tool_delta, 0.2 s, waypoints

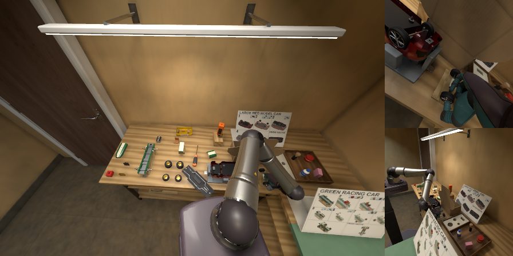R 502 897 315, 0 100 0, 5 0 100, 15, tips 17 26 106, 17 68 108, 6 44 74, -10 40 66, -21 39 59. Base. Camera 926, 0 73 68, 100 0 0

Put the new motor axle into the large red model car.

R500500500500500500496t500505500i500495500m500500500r500500500l499500500 B500500500
